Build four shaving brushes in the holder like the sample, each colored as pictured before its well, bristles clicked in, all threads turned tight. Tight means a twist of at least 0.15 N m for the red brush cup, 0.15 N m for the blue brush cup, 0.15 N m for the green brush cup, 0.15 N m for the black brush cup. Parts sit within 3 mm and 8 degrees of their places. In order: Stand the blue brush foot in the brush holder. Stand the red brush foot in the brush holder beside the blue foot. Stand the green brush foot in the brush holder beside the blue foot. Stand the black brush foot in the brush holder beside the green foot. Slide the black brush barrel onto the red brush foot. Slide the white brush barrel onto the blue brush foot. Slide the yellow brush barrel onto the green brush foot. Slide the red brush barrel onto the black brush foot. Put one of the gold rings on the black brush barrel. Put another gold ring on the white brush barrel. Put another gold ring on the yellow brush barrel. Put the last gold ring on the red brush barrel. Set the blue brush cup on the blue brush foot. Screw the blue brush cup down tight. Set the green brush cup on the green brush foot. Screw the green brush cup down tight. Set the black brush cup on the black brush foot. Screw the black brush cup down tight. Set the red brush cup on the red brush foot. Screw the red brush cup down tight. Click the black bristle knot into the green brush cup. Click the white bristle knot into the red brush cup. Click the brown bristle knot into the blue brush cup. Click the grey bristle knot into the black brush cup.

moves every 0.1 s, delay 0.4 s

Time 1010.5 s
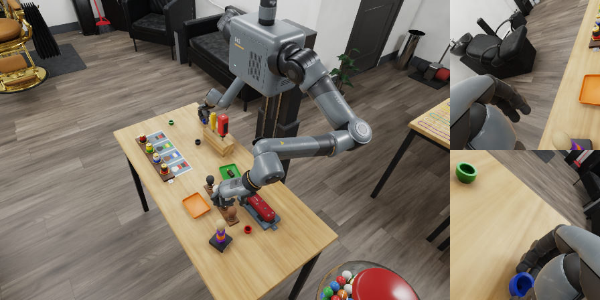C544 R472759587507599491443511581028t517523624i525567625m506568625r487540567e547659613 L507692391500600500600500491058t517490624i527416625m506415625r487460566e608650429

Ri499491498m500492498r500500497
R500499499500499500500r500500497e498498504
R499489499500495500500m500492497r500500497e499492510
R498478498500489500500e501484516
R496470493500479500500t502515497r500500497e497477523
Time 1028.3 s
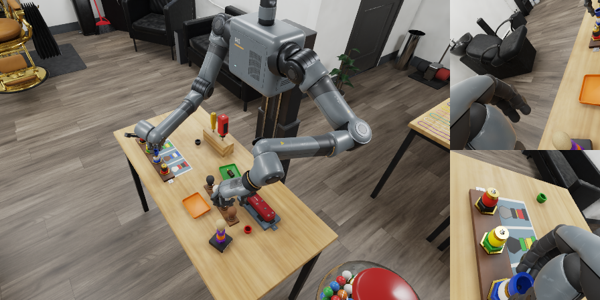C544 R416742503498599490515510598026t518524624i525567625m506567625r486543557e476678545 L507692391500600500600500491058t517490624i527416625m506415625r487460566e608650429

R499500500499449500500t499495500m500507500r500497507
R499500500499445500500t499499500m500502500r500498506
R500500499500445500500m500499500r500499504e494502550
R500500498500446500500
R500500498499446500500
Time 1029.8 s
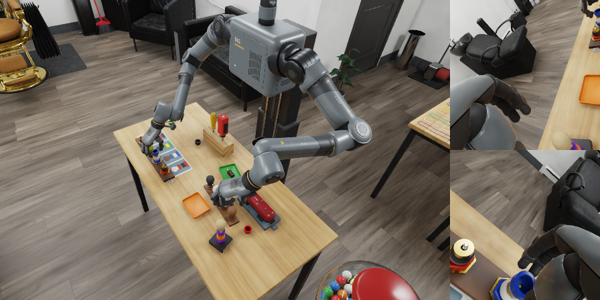C544 R416742503508599507420511441043t517517624i526577625m506576625r487540567e460666596 L507692391500600500600500491058t517490624i527416625m506415625r487460566e608650429

R497498499499462500500
R497498499499463500500
R499497498500461500500
R500497498500458499500
R500497498500452499500
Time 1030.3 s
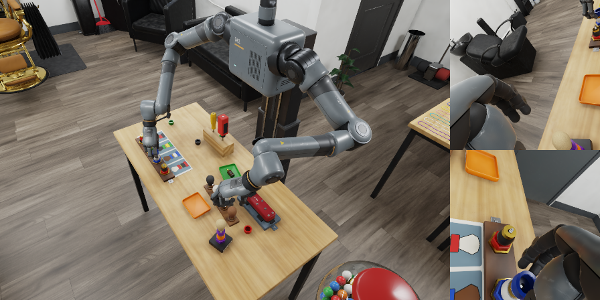C544 R416743503499599511504511401043t517517624i526577625m506576625r487540567e442645593 L507692391500600500600500491058t517490624i527416625m506415625r487460566e609650429

R501498498500447499500
R500498498500445500500e497504456
R500498499500446500500
R499498499500445500500
R500498500501445500500
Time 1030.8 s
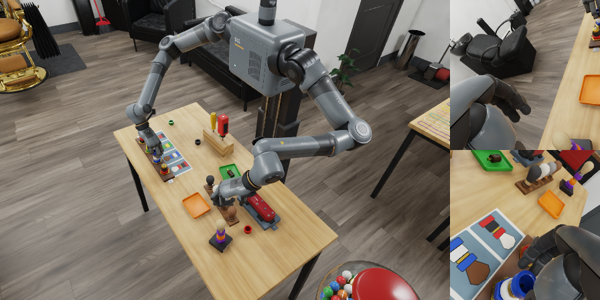C544 R416743504491599507575511435043t517517624i526577625m506576625r487540567e437644580 L507692391500600500600500491058t517490624i527416625m506415625r487460566e608650429

R499498500501446500500e501496468
R498498499501445500500
R497498499500445501500
R499498498500452501500
R499498499501472500500
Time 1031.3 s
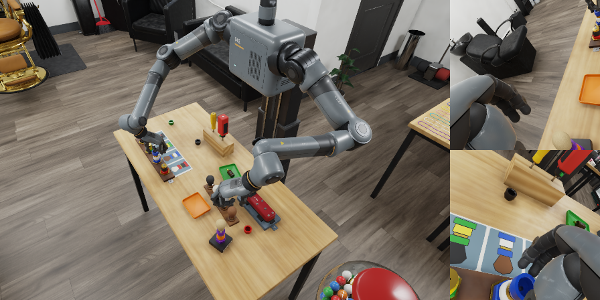C544 R416742504490599496595511530043t517517624i526577625m506576625r487540567e437646560 L507692391500600500600500491058t517490624i527416625m506415625r487460566e608650429

hold
hold
R500500499500501501500t500501500i500498500m500499500
R500500499500502501500t500505500i499495500m500495500
Ri499495500m500495500
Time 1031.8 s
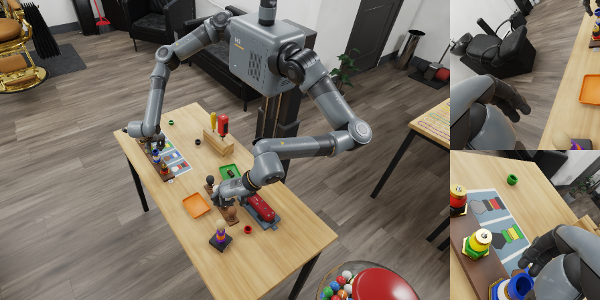C544 R415742503495599491547510588043t517517624i526577625m506576625r487540567e437644552 L507692391500600500600500491058t517490624i527416625m506415625r487460566e608650429

Rt500505500i499494500m500495500
R501500500499501500500t500504500i499494500m500495500
Rt500504500i499494500m500495500
R500500500500501500500t500505500i499494500m500495500
Rt500500499i500499500m500495500
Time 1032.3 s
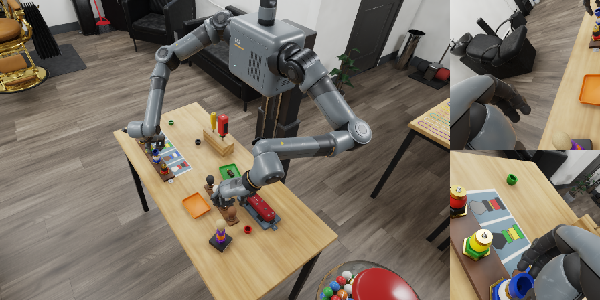C544 R415742503494599491549511587034t517521624i526572625m506572625r487540567e437644552 L507692391500600500600500491058t517490624i527416625m506415625r487460566e608650429

R500500500t501511497i500494498m500496498
R500500500500504500500t503531490i499485495m500487494r500500498
R500501500500521500500t506547478i498476490m500479489r500500497e501501499
R501502499500540500500t507549474i498473489m500477488
R501502499500550500500t507549474m500476488r500500497
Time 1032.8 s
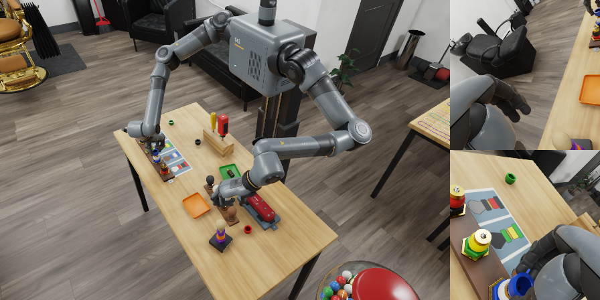C544 R415742503494599491550511586028t517522624i525567625m506566625r487540567e437644553 L507692391500600500600500491058t517490624i527416625m506415625r487460566e608650429

R501502499499554499500i498472488r500500497e498503518
R500502499499555499500t508548474m500475488r500500497
R500502499500556500500r500500497
R500502498500556500500
R499502498499555500500r500501497e499497541
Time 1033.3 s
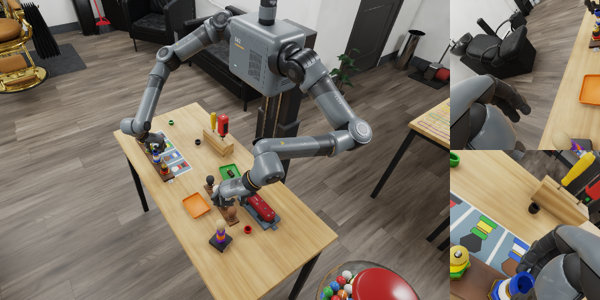C544 R416742503490599495585511551023t516526623i525566625m506566624r487540563e438646554 L507692391500600500600500491058t517490624i527416625m506415625r487460566e608650429

R499502499500555500500
R499502500500554500500
R498502500499550500500t510548474r500501499
R498502500499545500500
R499502501500541500500
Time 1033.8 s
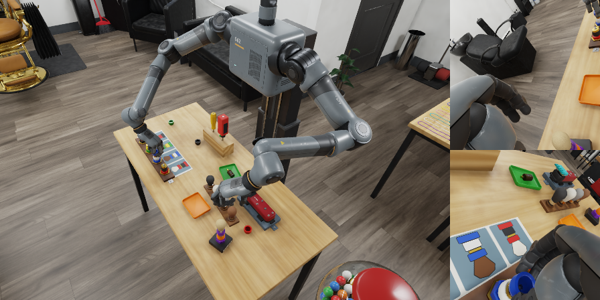C544 R416742503491599506583511445023t515526623i525565625m506566624r487541558e437646572 L507692391500600500600500491058t517490624i527416625m506415625r487460566e608650429

R499502500500538500500e509505521
R500502500500537500500
R500502501500538500500
R500502500500541501500
R500502501501547501500r500501499
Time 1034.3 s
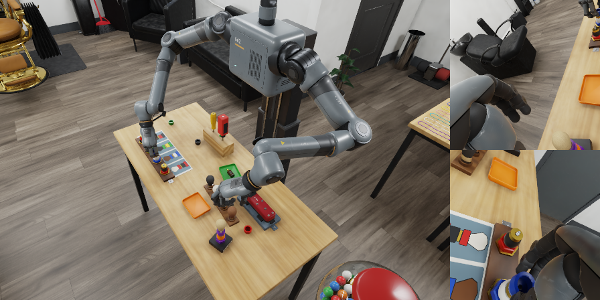C544 R415742502499599511512511401023t516526623i525565625m506566624r487542557e438642588 L507692391500600500600500491058t517490624i527416625m506415625r487460566e608650429

R499502502501553501500
R498502502500555501500
R499502502501555501500
R499502502501556500500e528532470
R499502502501556500500
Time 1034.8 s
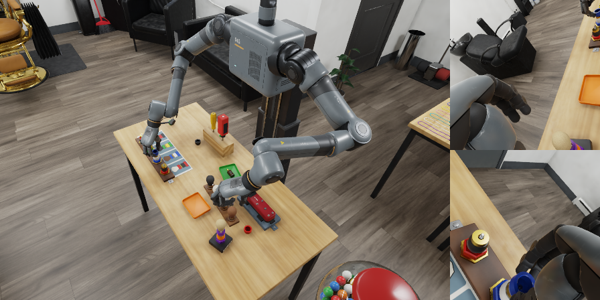C544 R415742502507599508438511422023t516526623i525565625m506566624r486542557e451657597 L507692391500600500600500491058t517490624i527416625m506415625r487460566e608650429

R500502502502556500500
R501502502502555500500e517517453
R501502502501555500500
R501502502501555500500t510549473
R502502501501555499500e506500449
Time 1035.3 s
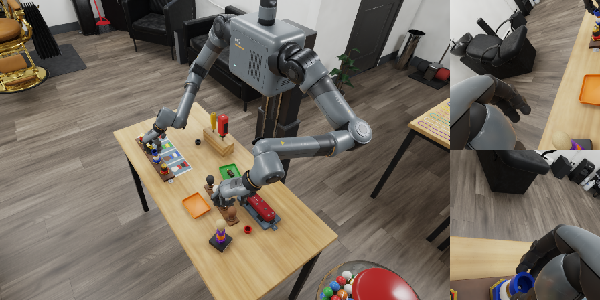C544 R414742503511599497402511514023t516526623i525565625m506566624r486543556e468676586 L507692391500600500600500491058t517490624i527416625m506415625r487460566e608650429

R502502501501555499500
R501502500501555499500
R502502500501550499500
R502502499501530500500
R501502500501511500500
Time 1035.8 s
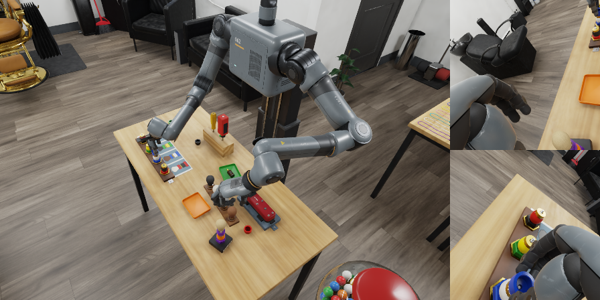C544 R415742503504599489461511592023t518526623i525565625m506565624r486543556e476681561 L507692391500600500600500491058t517490624i527416625m506415625r487460566e608650429

hold
hold
R500500500499498500500t504537485i498480493m500483493
Rt501512497i499494498m500495498
R499500500500498500500t500499500i500501500m500501500
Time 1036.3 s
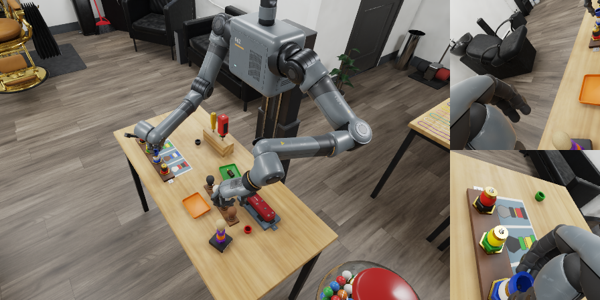C544 R416742503497599490518510598023t519526623i525565625m506565624r486543556e475677545 L507692391500600500600500491058t517490624i527416625m506415625r487460566e609650429

Rt500499500i500501500m500501500
R500500500500499500500t500499500i500502500m500502500
R500500500500495500500t500499500i500502500m500502500
R499500500500478500500t499495500i501506500m500506500r500499502e500505517
R498499500500460500500t498492499i501509500m500510500r500499505
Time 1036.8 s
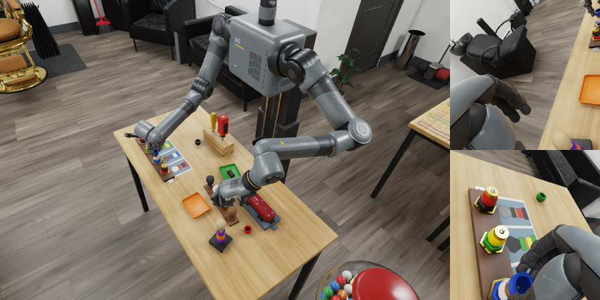C544 R416742503498599490516510598027t519523624i525567625m506566624r486543556e475678545 L507692391500600500600500491058t517490624i527416625m506415625r487460566e608650429

R498499500500449500500t498494500i501506500m500508500r500499505
R499500500499446500500t499498500m500504500r500499505
R500500500499445500500t499501500r500499505e494502551
R500500499499445500500r500499505
R500501499500445500500
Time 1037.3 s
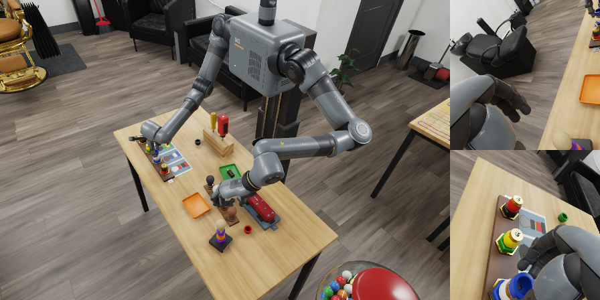C544 R415742503502599490476510596041t518517623i526575625m506574624r487542559e476680552 L507692391500600500600500491058t517490624i527416625m506415625r487460566e608650429

R499500498499446500500t500501500e484486547
R499499498499445500500
R500499498499446500500
R500499499499446500500e475471534
R500499499498446500500
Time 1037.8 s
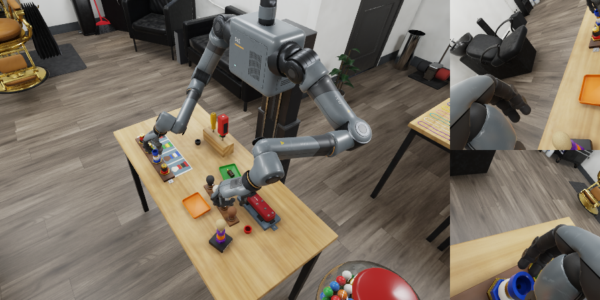C544 R415742503510599498405510528043t517517623i526576625m506577624r487540566e472680577 L507692391500600500600500491058t517490624i527416625m506415625r487460566e608650429

R499499499498446499500
R499499498499447499500
R499498498499451500500
R498497499499455500500
R497498500499460499500
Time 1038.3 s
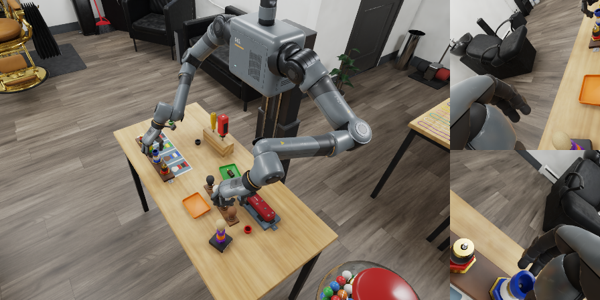C544 R416743503508599507420510441042t517517623i526576625m506577624r487540566e460666596 L507692391500600500600500491058t517490624i527416625m506415625r487460566e608650429

R497498500499463500500
R498498499500463500500
R499497499500461500500
R500497497499457499500
R501498498500452499500
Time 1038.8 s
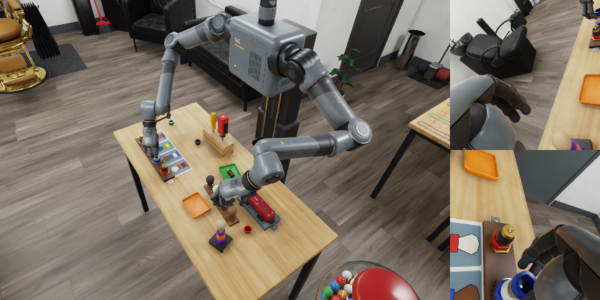C544 R416743503500599511497511401042t517518623i526576625m506577624r487540566e441645593 L507692391500600500600500491058t517490624i527416625m506415625r487460566e609650429

R501498498500447499500
R500498498500446499500e497504456
R500498499500445500500
R499497499500445500500
R499498500501445500500
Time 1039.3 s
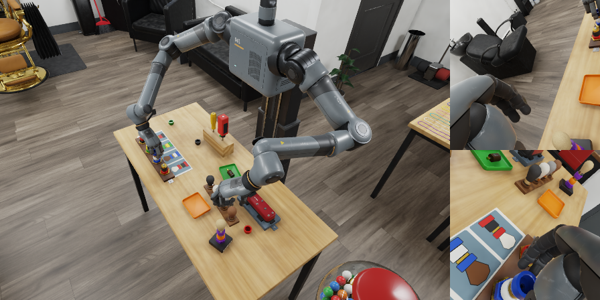C544 R416743503491599507574511434042t517518623i526576625m506577624r487540566e437644580 L507692391500600500600500491058t517490624i527416625m506415625r487460566e608650429

R499498500501445501500e502497466
R499498499501445501500
R498498499501445501500
R499499499500452500500
R499499499500472500500
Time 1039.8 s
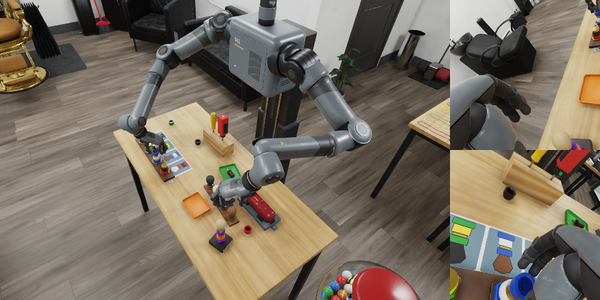C544 R416743503490599497598511519042t517518623i526576625m506577624r487540566e437646560 L507692391500600500600500491058t517490624i527416625m506415625r487460566e609650429

hold
hold
hold
Rt500503500i500496500m500496500
R500499499500502500500t500505500i500495500m500495500
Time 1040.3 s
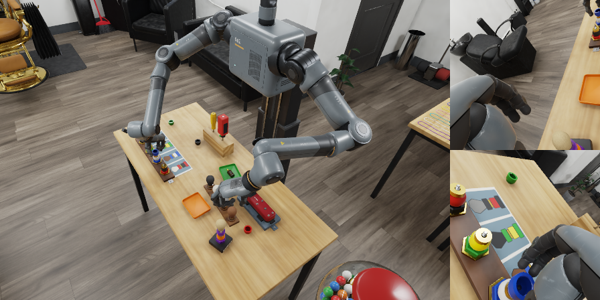C544 R415742503495599490549511586042t517518623i526576625m506577624r487540566e437644552 L507692391500600500600500491058t517490624i527416625m506415625r487460566e609650429

Ri499495500m500495500
Rt500504500i499495500m500495500
R500500501500501500500t500503500i499494500m500495500
Rt500504500i499494500m500495500
Rt500499500i499494500m500495500
R500500500500501500500t500501500i500498500m500499500
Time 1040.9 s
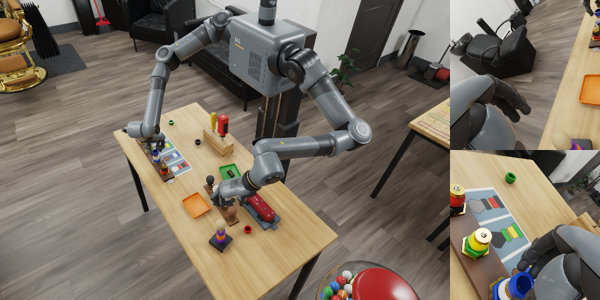C544 R415742503495599491550511586034t517521623i526572625m506572624r487540566e438644552 L507692391500600500600500491058t517490624i527416625m506415625r487460566e608650429

Rt502520495i499490497m500492497r500500499
R500501500500504500500t505540485i499482493m500484493r500500497
R500501499500521500500t507551474i498474489m500477488e500500500
R501501499500540500500t507548474i498474488r500500497
R501502499500550500500t508549474i498472488m500475488r500500497
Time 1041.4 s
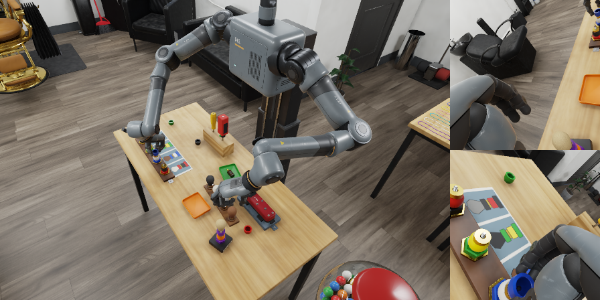C544 R415742503494599491551511585028t516521624i525566625m506566625r487540566e437644552 L507692391500600500600500491058t517490624i527416625m506415625r487460566e608650429

R501502499500553500500
R500502499500554500500t510548474m500475487r500500497e498501526
R500502498499556500500
R500501498499555500500t511549474r500501497
R499501499500555500500e499497541
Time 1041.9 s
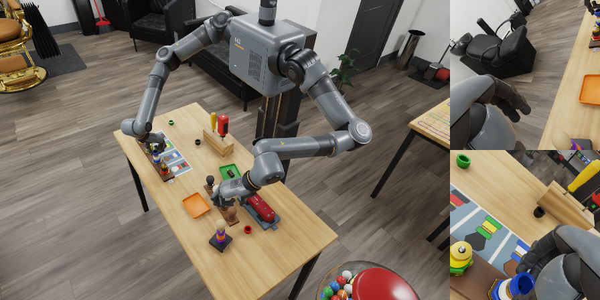C544 R416742503490599495586511550023t514526623i525565625m506566624r487540562e438646554 L507692391500600500600500491058t517490624i527416625m506415625r487460566e608650429

R498502499500555500500
R498501499499555500500r500501498
R499501500499550500500e502490533
R498502501500544500500
R498502500500540500500e505496522
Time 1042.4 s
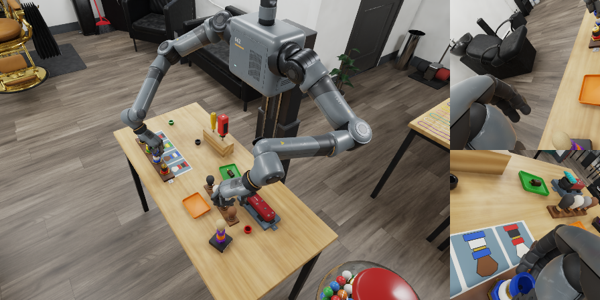C544 R416742503490599506588511453023t514526623i525565625m506566624r487541558e436646572 L507692391500600500600500491058t517490624i527416625m506415625r487460566e608650429

R499502500500537500500
R500501501500537500500e518519523
R500502500500538500500t511549473r500501500
R500502500500541501500
R499501501500547501500
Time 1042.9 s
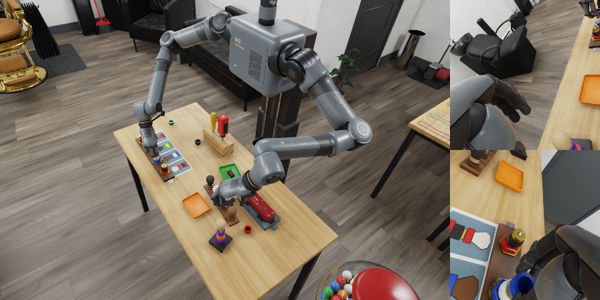C544 R415742502498599511518511402023t515526623i525565625m506566624r486542556e438642588 L507692391500600500600500491058t517490624i527416625m506415625r487460566e609650429

R499501502501552501500
R498501502501555501500
R499501502501555501500e531536480
R499501502501556501500
R500501502501556500500
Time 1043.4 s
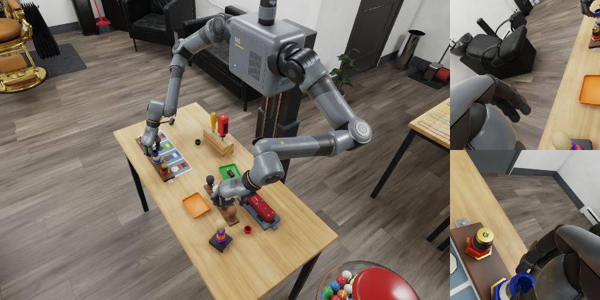C544 R415742502507599508446511417023t516526623i525565625m506566624r486543556e451657597 L507692391500600500600500491058t517490624i527416625m506415625r487460566e608650429

R500501502501555500500e519522458
R501501502502555500500
R501501501502556500500
R501502501501555500500
R502501501501555500500e506500450
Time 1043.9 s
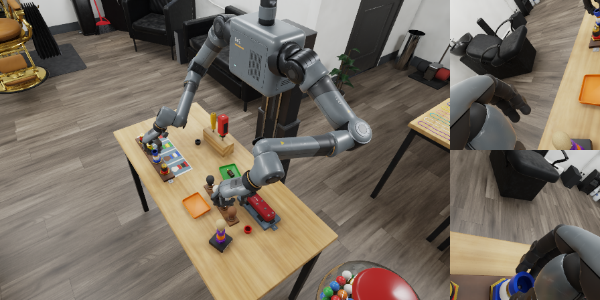C544 R415742503511599499401510494023t517526623i525565625m506565624r486543556e468676586 L507692391500600500600500491058t517490624i527416625m506415625r487460566e608650429

R502501501501555499500
R501501501501555499500
R502501500501550499500
R503501499501530499500
hold
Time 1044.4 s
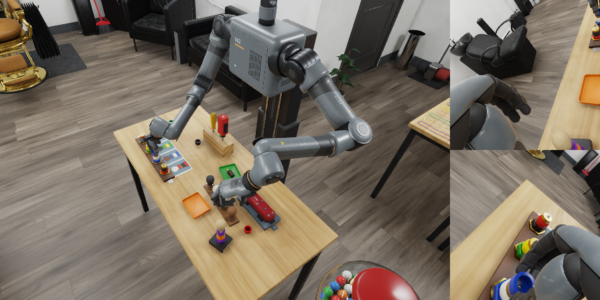C544 R415742503505599490443511582023t517526623i525565625m506565624r486543556e475681561 L507692391500600500600500491058t517490624i527416625m506415625r487460566e608650429

R501501500500502500500
hold
R500501500
Rt506537485i498480493m500483493
R500500500500498500500t502511497i499494498m500495498
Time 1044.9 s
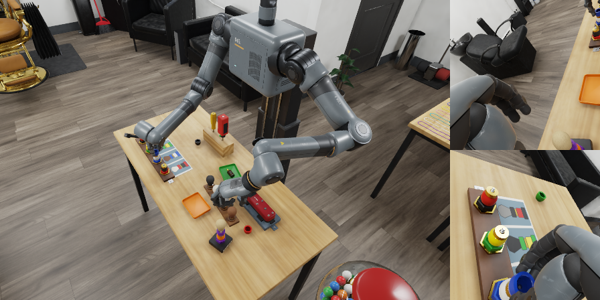C544 R416743503498599490517510598023t517526623i525565625m506565624r486543556e475677545 L507692391500600500600500491058t517490624i527416625m506415625r487460566e609650429

Rt500499500i500501500m500501500
R500500500500498500500t500499500i500501500m500501500
Rt500499500i500502500m500502500
R500500500500499500500t500499500i500502500m500502500
R499500500500494500500t500495500i501506500m500506500r500499502
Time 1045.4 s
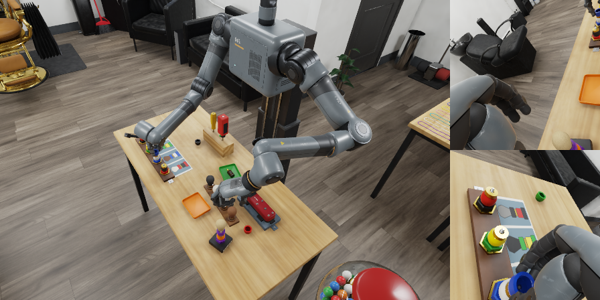C544 R416742503498599490517510598025t517524623i525566625m506566624r486543556e475677545 L507692391500600500600500491058t517490624i527416625m506415625r487460566e608650429

R499500500499476500500t500492500i501509500m500510500r500498506e500506519
R499499500499458500500t500494500i501506500m500508500r500497507
R499499501500449500500t500498500m500503500r500498506
R499500500500446500500t500501500r500499504e496506546
R499500499500446500500r500500503
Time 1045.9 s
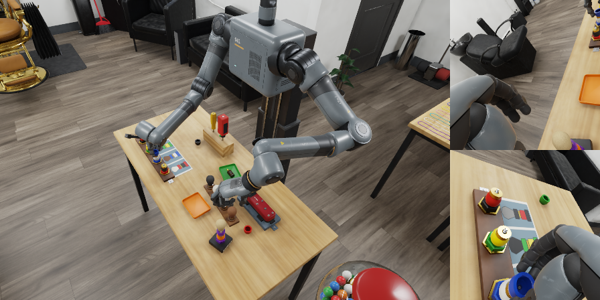C544 R415742503498599490512510599032t517521624i526570625m506569624r486543557e475678546 L507692391500600500600500491058t517490624i527416625m506415625r487460566e609650429

R499500498500446500500
R500500498499445500500e487490549
R500500499499446500500
R500500499499446500500
R500500499499445500500e477474539
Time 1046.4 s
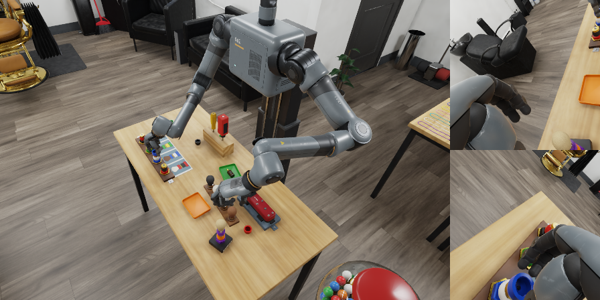C544 R415742503508600494422510562043t517517624i526576625m506576624r487540566e474681568 L507692391500600500600500491058t517490624i527416625m506415625r487460566e608650429

R500499499499445500500
R499498498498446499500
R499498498498445499500
R499498498499447500500
R498498499499452500500
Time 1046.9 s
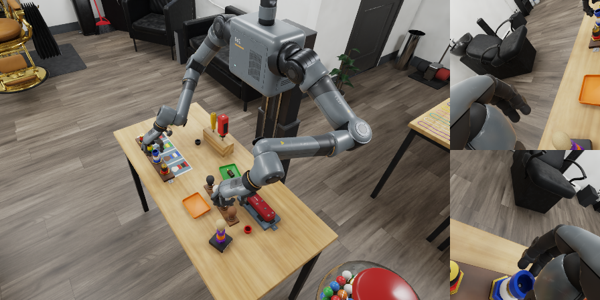C544 R415743503509599505406510466043t517517624i526576625m506576624r487540566e465672591 L507692391500600500600500491058t517490624i527416625m506415625r487460566e608650429

R497498499499457499500
R497498500499460499500
R497497500499463500500
R498498499500464500500
R499498498500463500500
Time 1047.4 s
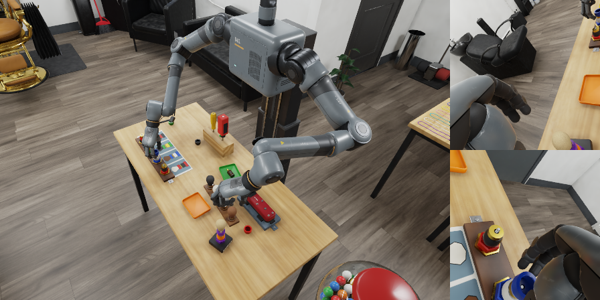C544 R416743502502599511468511406043t517517624i526576625m506576624r487540566e448653597 L507692391500600500600500491058t517490624i527416625m506415625r487460566e609650429

R500497497499460499500
R500497498500453499500
R500498498500448500500e497507462
R500498498500445500500
R500498498500445499500
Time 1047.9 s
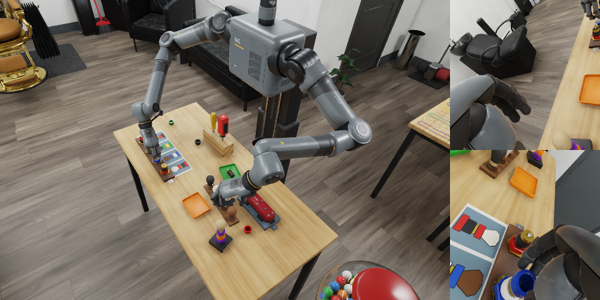C544 R416743503494599510545511412043t517517624i526576625m506576624r487540566e437641585 L507692391500600500600500491058t517490624i527416625m506415625r487460566e609650429

R500498499501444499500e502502456
R499498500501445500500
R498498499500446501500
R498498499500446501500e502496476
R499498499501444501500
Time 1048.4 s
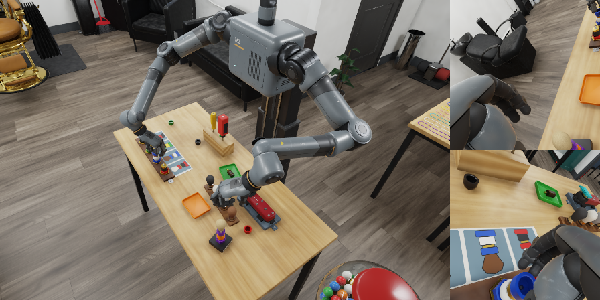C544 R416743503489599501597511479043t517517624i526576625m506576624r487540566e436646567 L507692391500600500600500491058t517490624i527416625m506415625r487460566e608650429

R499498499501451500500
R499499499500473500500
R499499499500491500500
hold
hold
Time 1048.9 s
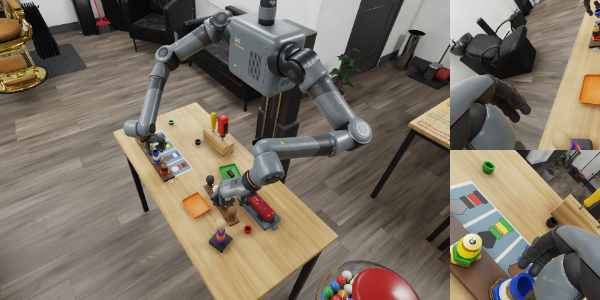C544 R415743503493599491561511578043t517517624i526576625m506576624r487540566e437645553 L507692391500600500600500491058t517490624i527416625m506415625r487460566e609650429

R500500500500501501500t500504500i500495500m500497501
R500499500500502501500t500505500i499494500m500496501
Ri499494500m500495500
R500500500t500504500i499494500m500494500
R500500500500501500500t499504500i499494500m500494500
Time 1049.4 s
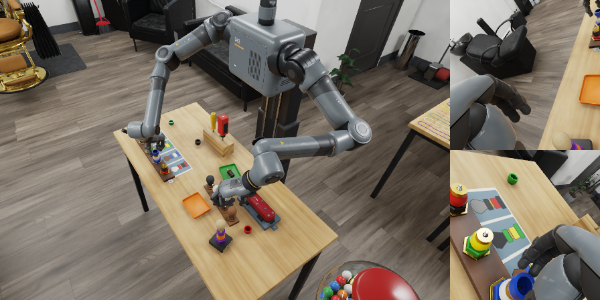C544 R415742503495599491548511587042t517517624i526576625m506576624r487540566e437644552 L507692391500600500600500491058t517490624i527416625m506415625r487460566e608650429

Rt499504500i499494500m500495500
Rt500499500i500499500m500494500
R501500500500501500500t501510498i499494498m500495498
Rt503531490i499484495m500487494r500500498
R500501499500504500500t506546479i498477490m500480489r500500497
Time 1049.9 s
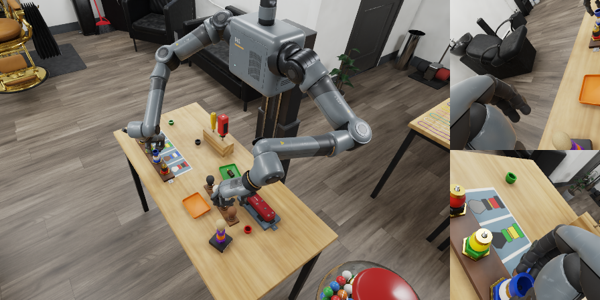C544 R415742503494599491550511586028t517523624i525567625m506568625r487540566e437644552 L507692391500600500600500491058t517490624i527416625m506415625r487460566e608650429

R500501499500522500500t505538485i498481493m500483492e501501499
R501502499500542500500t505536485r500500497
R501502499499553500500t505539483i498480492m500481491r500500497
R501502499499556500500t506543480i498477491m500479490e497503521
R500502499500557499500t507547475i498475489m500477488r500500497
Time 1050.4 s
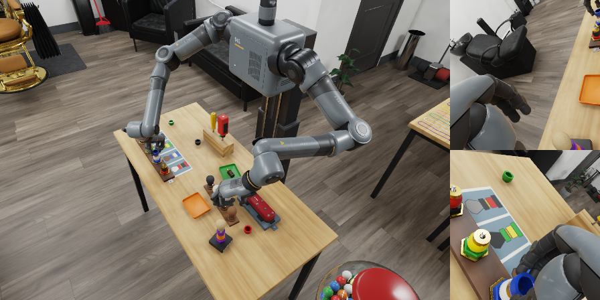C544 R415742503493599492556511582023t516525623i525564624m506566624r487540564e438644552 L507692391500600500600500491058t517490624i527416625m506415625r487460566e608650429

R500502498500557499500i498474489m500476488
R500502498499557500500t508547475r500501497e498498542
R499502498499557501500
R498502499500558500500
R498502500500556500500r500501499e502491539
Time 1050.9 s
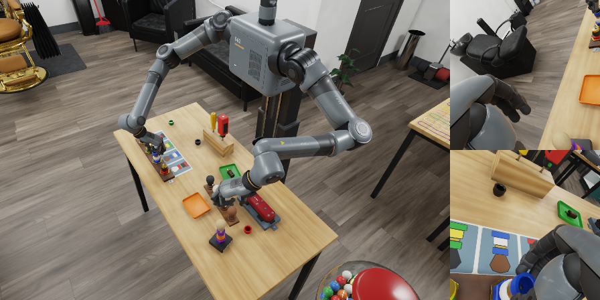C544 R416743503489599501599511497023t516526623i525564624m506566624r487540560e437646560 L507692391500600500600500491058t517490624i527416625m506415625r487460566e608650429

R498502500499550500500
R498502500499542500500
R499502500500537500500e510506524
R500502500500536500500e521523527
R500502501500539500500
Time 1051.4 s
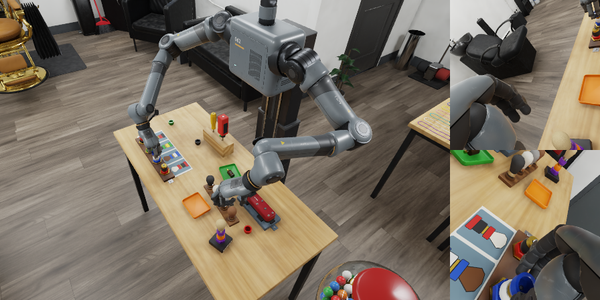C544 R416743502494599510555511417023t516526623i525564624m506566624r487541557e437643581 L507692391500600500600500491058t517490624i527416625m506415625r487460566e608650429

R500502501500543501500
R499502501500546501500
R498502501500551501500
R498502501501556501500
R499502502501558501500
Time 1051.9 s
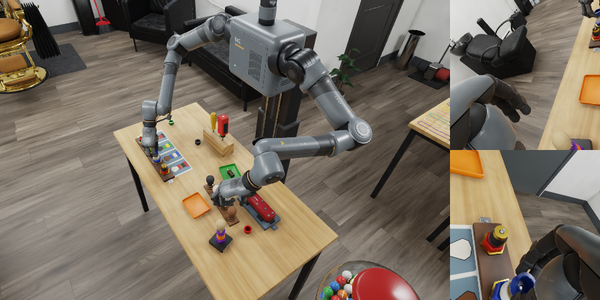C544 R415743502503599511484511402023t516526623i525564624m506566624r487542557e444649594 L507692391500600500600500491058t517490624i527416625m506415625r487460566e608650429

R499502503501555501500e531533473
R500502503502543501500
R500502502502533500500
R500502502501529500500
R500501502501528500500t510547475r500501499
